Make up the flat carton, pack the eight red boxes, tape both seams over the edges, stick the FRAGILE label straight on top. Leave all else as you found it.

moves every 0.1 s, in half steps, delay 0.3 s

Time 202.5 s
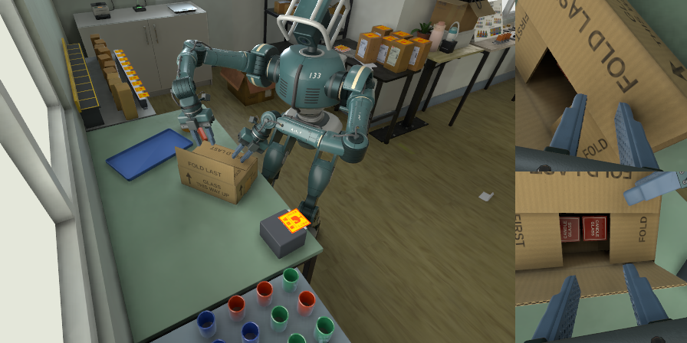C541 R454664469528596496594472483044e440614544 L483691482442581495581558507030e580650450

hold
hold
hold
hold
hold
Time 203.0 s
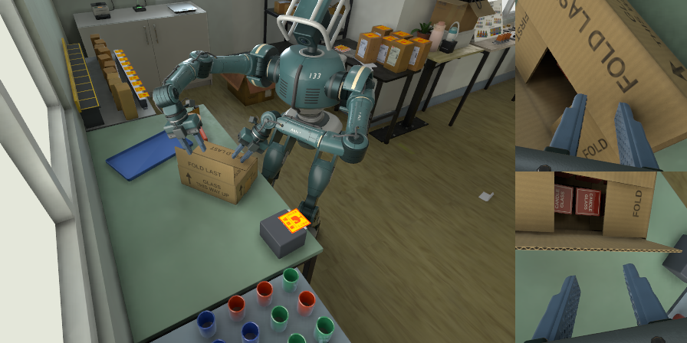C541 R450664460534594496593466489044e445617536 L483691482442581495581558507030e580650450

R497502499
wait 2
R498506501
R488532512500504500500
R482556524499506498500
R492546530499504498500
R506526528
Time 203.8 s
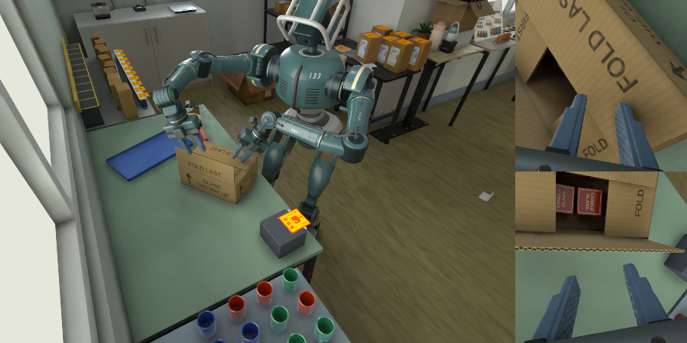C541 R449667461533594496593466488044e444618537 L483691482442581495581558507029e580650450

R511516524
R511520519
R513522523e488498526
R515522528
R519528535
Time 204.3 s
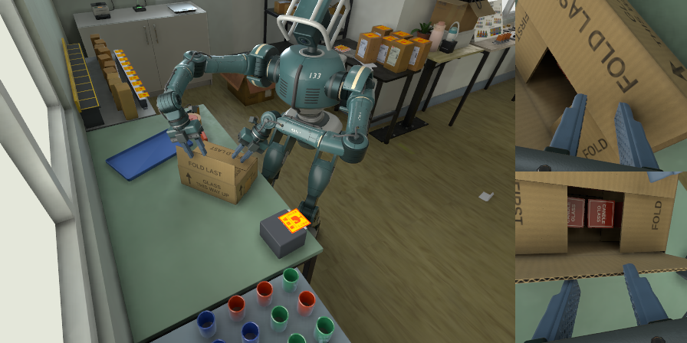C541 R449674468534594494593466486044e437621546 L483691482442581495581558507030e580650450

R520536539
R517548536
R514558529
R511564524
R510564522e493516512
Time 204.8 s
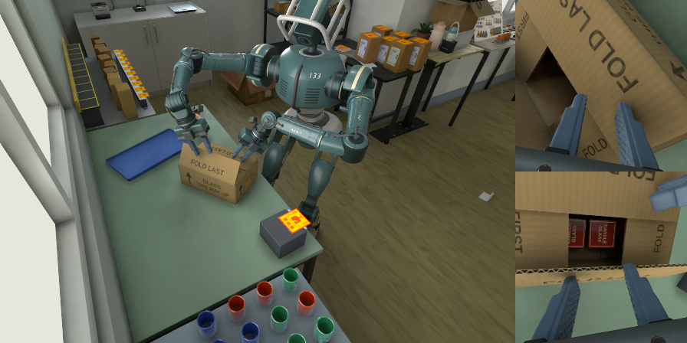C541 R453678476534594494593466487045e434621553 L483691482442581495581558507030e580650450

R508554516
R506538513
R505524511
hold
hold
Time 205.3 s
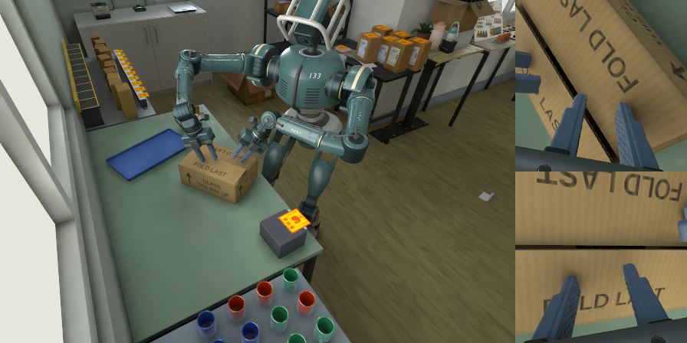C541 R456691482534594494593466486044e431625558 L483691482442581495581558507030e580650450

R494470492 L501492502
R486430480504500498518 L503472505
R476416472500498500500 L508460512
R469422477498494501500e513470481 L509458515
R462440500494484505500e505472502 L512460516
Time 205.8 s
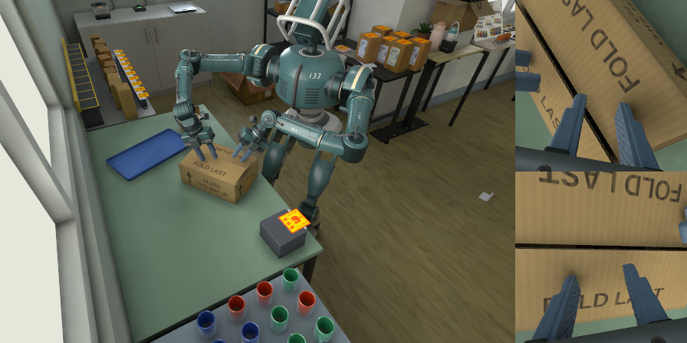C541 R456687481534594495593466486044e431625558 L483689482443582495581558508030e580649450

R458458528492474511500 L515460517
R452476558492470511500 L515460517
R449484575492472511500 L515462517e501472497
R448492582493474510500 L511460515
R448498586493476508500 L510458513
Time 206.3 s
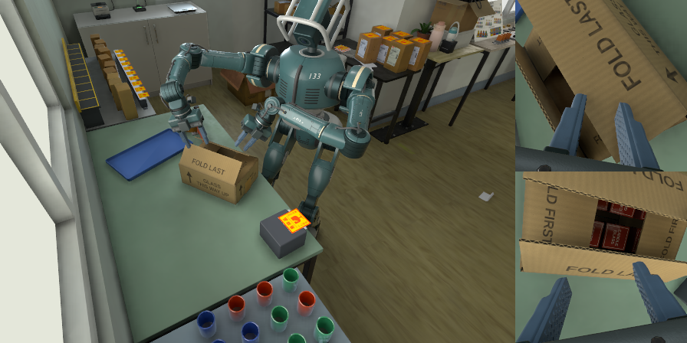C541 R444670484529596495596471505062e431618562 L487677487443582495581558508030e579643449

R448504586494478507500 L506458508
R450508587494480507500e496514586 L502456504
R453510588494480507500 L500456500
R457512582494480507500 L497458499
R473508550498488505500 L497474499
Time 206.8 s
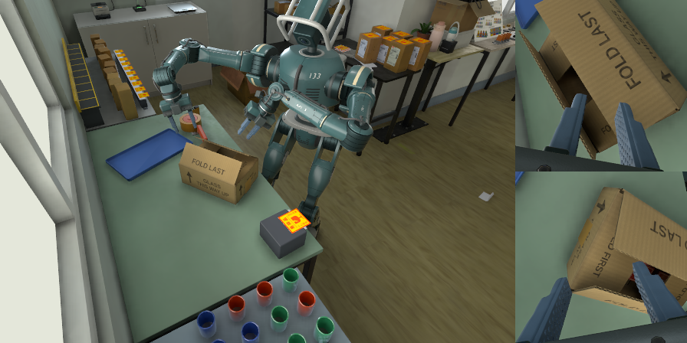C541 R431669505524597494594479526062e428621580 L489666490443582495581558508030e579637449

R490502516
hold
hold
hold
hold
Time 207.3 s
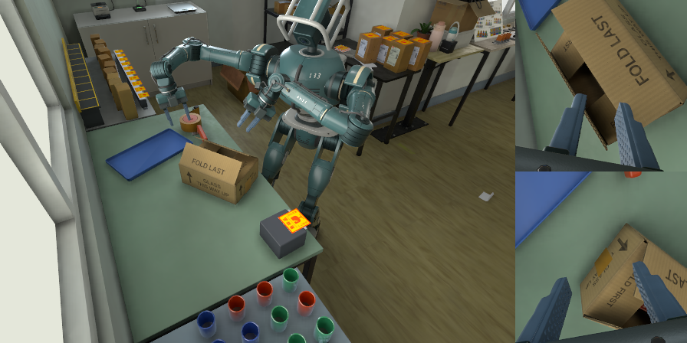C541 R424671519520598493592484537062e428625596 L489659490443582495581558508030e578632450

R502500499
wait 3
B500501496
B501506484
B502513467
B502519451
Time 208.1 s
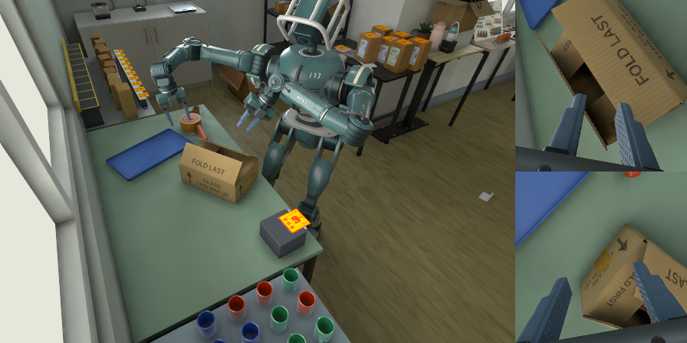C541 R424671519520598493592484536062e428624596 L488659490442582495581558507030e578632449

B503523441
B504525435
B504524436
B503522442
B503518453
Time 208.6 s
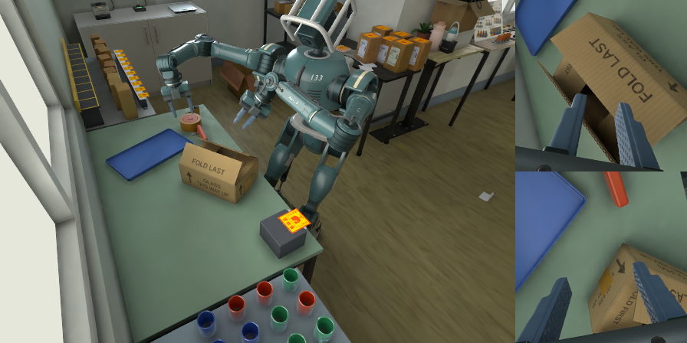C541 R425671538518598489597484519062e444624613 L484659497443582506581558492030e564632441

B502513467
B501506485
hold
hold
hold
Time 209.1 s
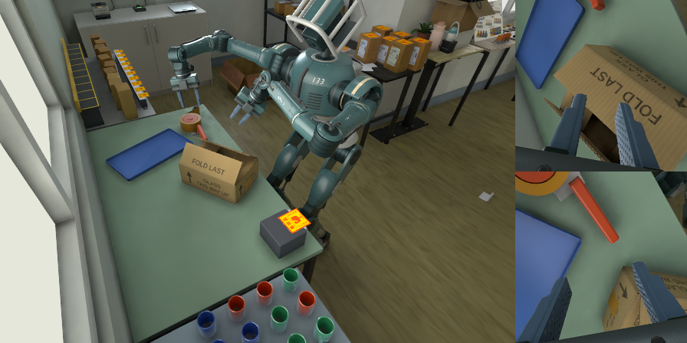C541 R430671553516598486599484503062e459624624 L481659504444582515579558479030e551632436

hold
R486506542498488505500 L498482501
R474512585496476511500 L496466502
R474514605495474513500 L497460504499502498500
R484518602495474513500 L496460500
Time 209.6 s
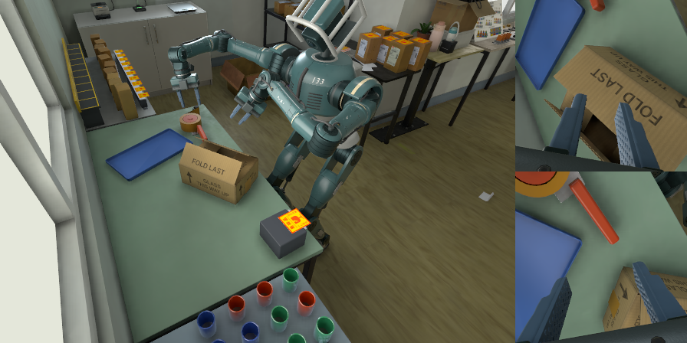C541 R428672556515598487599486508062e460625626 L480658504444582515579558480030e551632436

R498538589496474511500 L496460500
R508562574498476510500 L496462502
R514582540497480508500 L496460502500502500500
R517584508498486505500 L496464500
R512554497 L497478499
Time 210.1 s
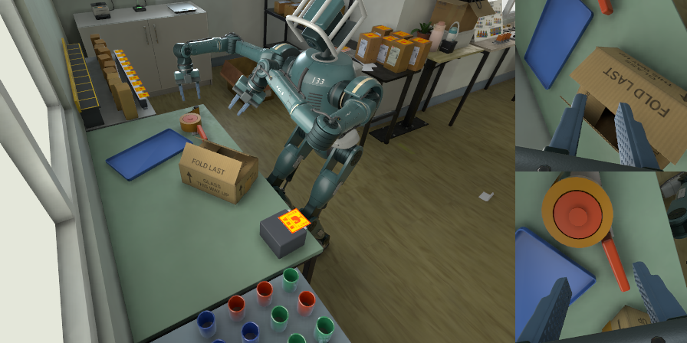C541 R425679580509598484595496530062e470633640 L480648504445582515579557479030e550627438

hold
R500500500
hold
R500504496500500500484
R508528470
R516554444500498500500
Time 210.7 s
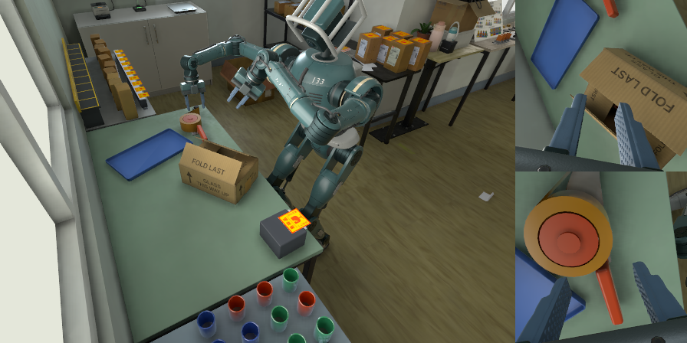C541 R427692583507598484593500537062e475637645 L479642504445582515579557478030e549623439

R518568439
R516568444500498500500
R512570459e473496471
R509570476e478498477
R506554489e485500483
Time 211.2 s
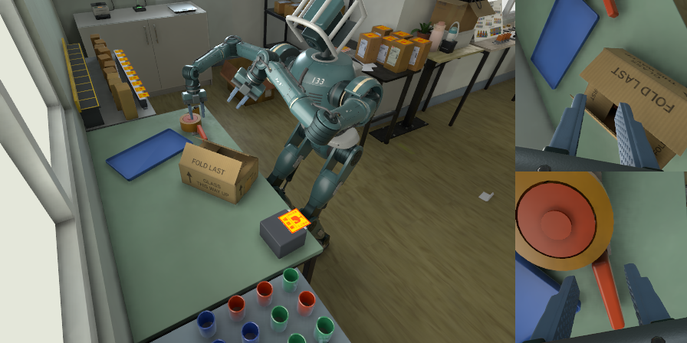C541 R431704572507599484592499538046e468636639 L479642504445582515579557478030e549623439

R502534495
R501516497
hold
hold
R500498500498500501460
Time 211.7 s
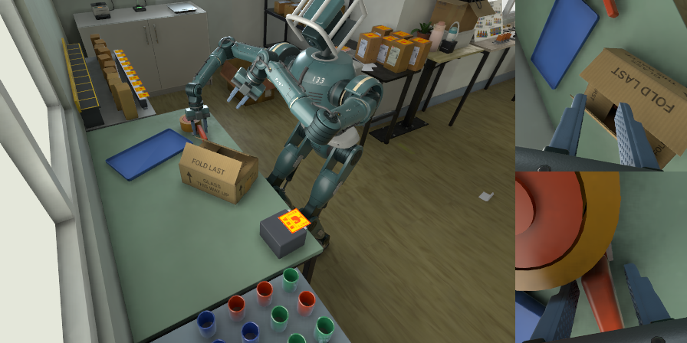C541 R432719566507599484592499539046e465636634 L479642504445582515579557478030e549623439

R500498500498500501460
R500500500500500500460
R500500500500500500466
hold
hold
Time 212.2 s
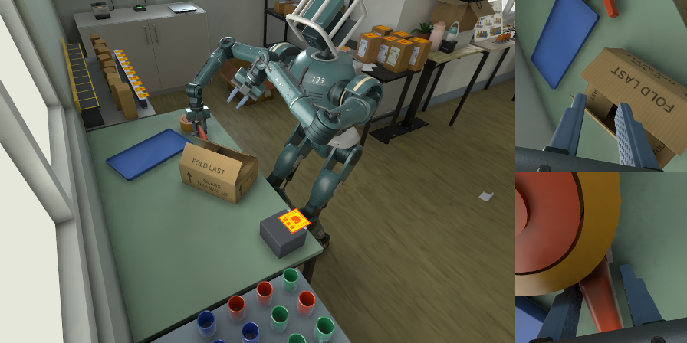C541 R433719566507598484592500539034e465636635 L479642504445582515579557478030e549623439

hold
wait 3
R497454495496502502500
R498410486494506505500
R496390469487512510500
R498394453477516513500
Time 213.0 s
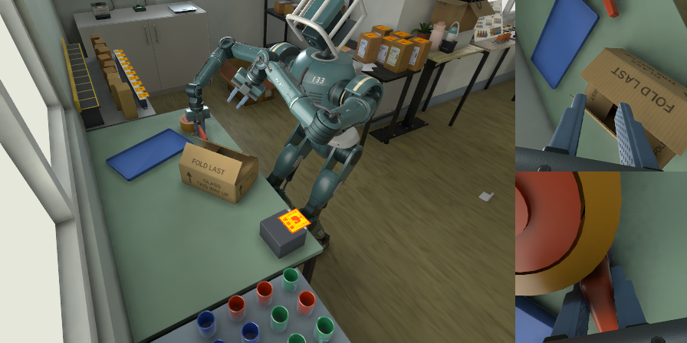C541 R433716566507598482593500538022e466636636 L479642504445582515579557478030e549623439

R498402444473518513500
R502408437471518514500
R504412434471516514500
R506414433470514512500
R507418430468514511500
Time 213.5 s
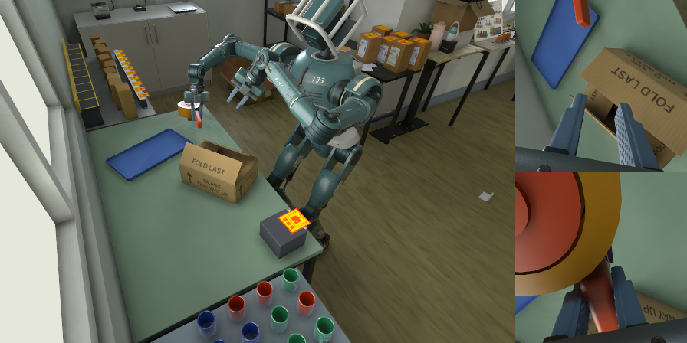C541 R432688553493592462596516522022e470634641 L479642504445582516579557478030e549623439

R509422430466512512500
R509426430468510511500
R509428430467510509500
R509430430466508507500
R509434430466506507500e486482480
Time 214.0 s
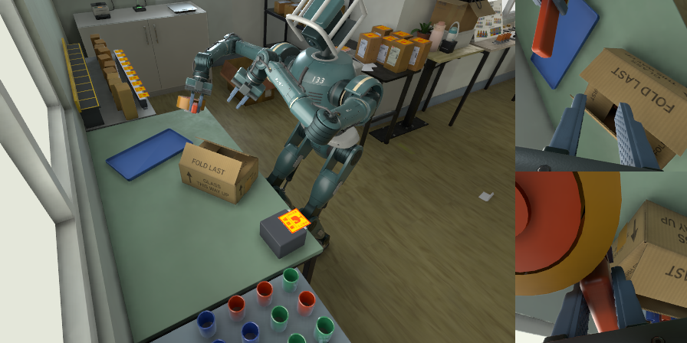C541 R435667534478575437596529502022e469633640 L479642504445582515579557478030e549623439

R506438429466506507500
R505442436468506506500 L500498500
R506466462481502502500
R503488488
hold
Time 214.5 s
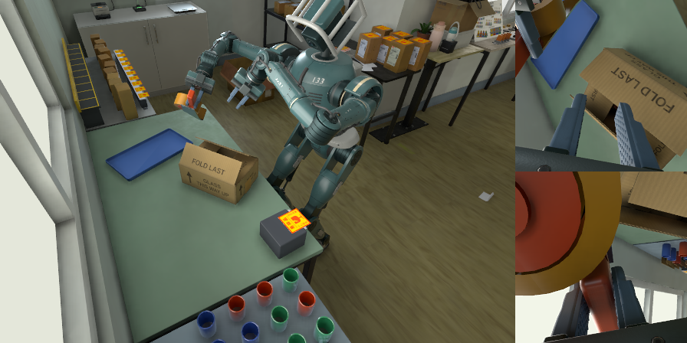C541 R437651516471551419594531486022e466629635 L479642504445582515579557478030e549623439

R499500503501500502500
hold
hold
B500500499
B501499489
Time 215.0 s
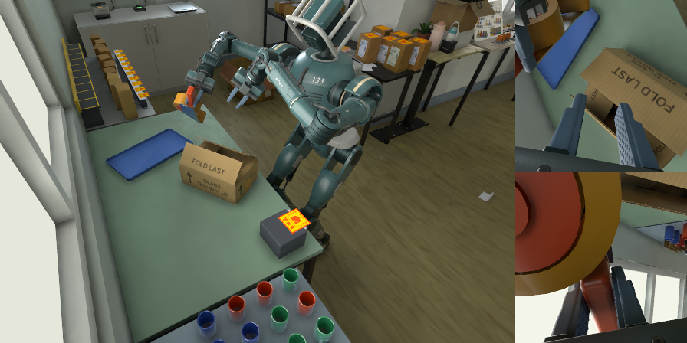C541 R437648513470546416594531484022e464629633 L479641504445582515579557478030e549623439

B503497472
B505495455
B506494448
R500498500503500501500 B506495450
R502498499 B505496461
B503498479
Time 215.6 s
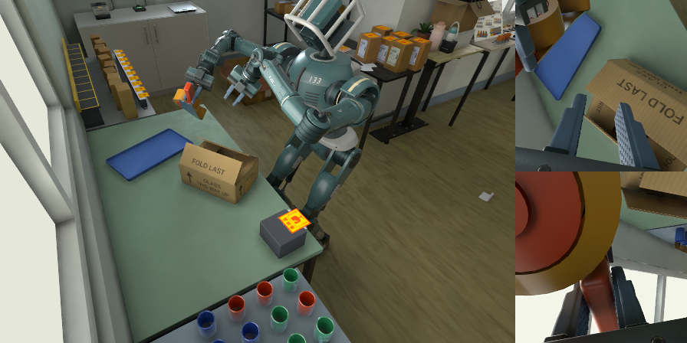C541 R432648527462546420592531475022e472629645 L473642514447582521577557471030e533623443

hold
hold
hold
hold
R495492494496502502500 L503506488494514505540
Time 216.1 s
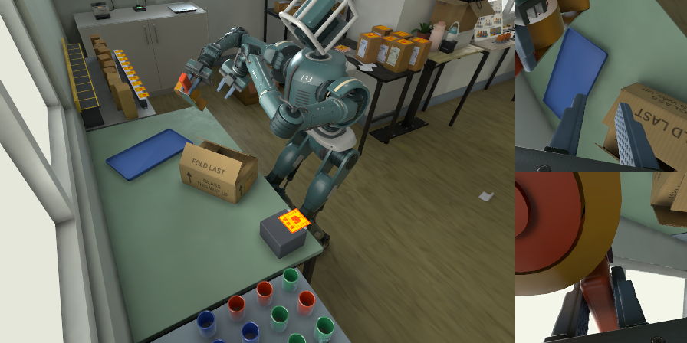C541 R428648541455547424589531466022e478629653 L467642524449582526573557463030e523623446

R490484487490504502500 L505512473487526510540
R489480481488502503500 L504514465485530511540
R488480479486502504500 L504512465483532510540
R489480476486502504500 L505510464483532510540
R490478474486502504500 L507510463485532511532
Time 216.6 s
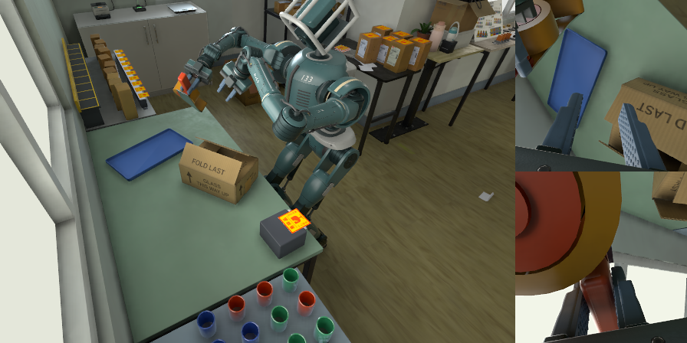C541 R427646538453542422588530463022e476628651 L468643520448581527565558451046e527626442

R491478471488500503500 L508510461485532511500
R492482473488500503500 L508508461485532511500
R492482473486500504500 L508508461485532511500
R491482471486500504500 L507508459485532511500
R491482471488500503500 L507508459487532510500
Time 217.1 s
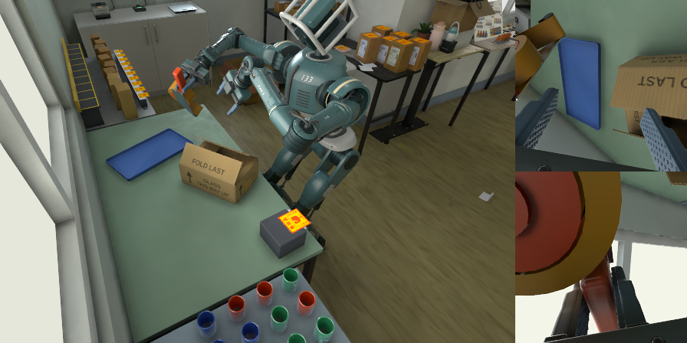C541 R424641532451532418587527459022e473628648 L470646511449581530543554428087e533629435

R491482471488500503500 L508506461487532510500
R494484472486500504500 L509506463486532513500
R494486472486500504500 L507508463486532513500
R492486473486500504500 L507508463486532513500
R492488473486498504500 L508508465488532512500
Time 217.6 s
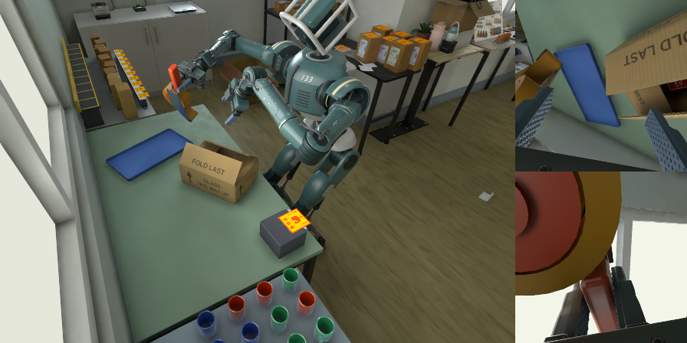C541 R421637523451519415586524455022e468630642 L472648500451580535513547412092e543634428

R493490475486498504500 L507510468488532512500
R493490475488500503500 L505508469486532513500
R495492476488500503500 L506510471486532513500
R494494478486498504500 L506512475488532512500e521506492
R494498478486498504500 L505514478489532514500
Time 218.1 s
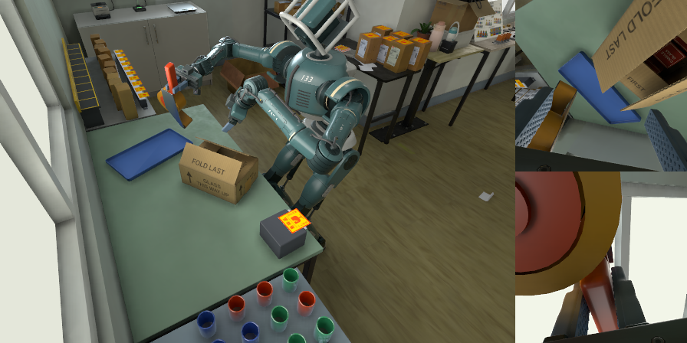C541 R419634515451504413586520453022e463639635 L474651489453578541477533409092e552640423

R493500481486498504500 L504514480487532515500
R495506485486498504500 L504516480487532515500
R494508487487498506500e500552482 L504516485487532515500
R496514491489498505500e504552485 L502520490489532514500
R497522495492498502500e507548488 L501522493489530514500
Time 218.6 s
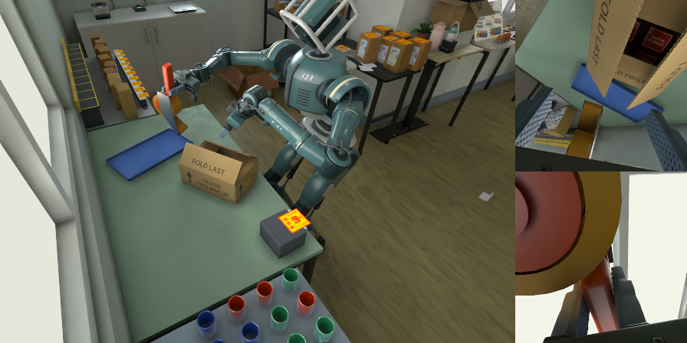C541 R417633510453493412586516452022e461648629 L476654483456578545449520416092e557642422

R499530498e512542492 L501534497490526511500e510512498
R500534500498500501500e512536497 L502546499491520509500
R498522501e508522498 L502534499495510504500
R500508500e503506501
Re500498500
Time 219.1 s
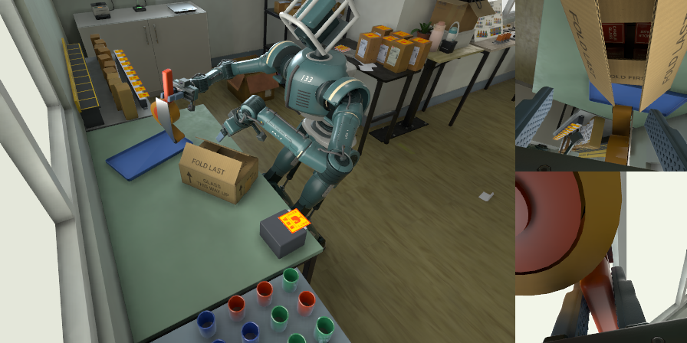C541 R416639507454484412587514452022e464663625 L476662481460578549424502435092e559647421

hold
R502498499 L500500500
hold
hold
hold
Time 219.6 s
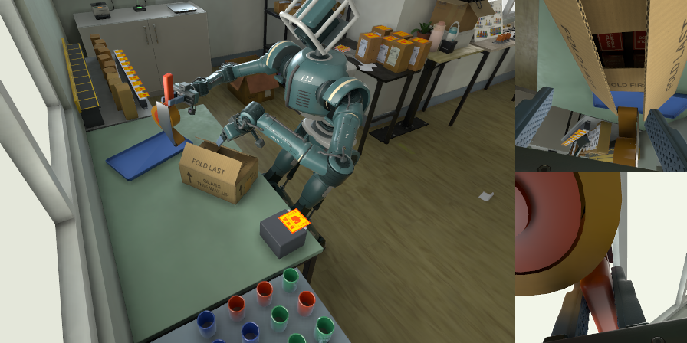C541 R416641508454483413587514452022e464664625 L477665481461578549423500437092e560648421

R502496499
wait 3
R509496482499498503500 L509536481501500502500
R518498467 L514576465501498502500
R516504473500498500500 L511592473
R508514489 L505592491
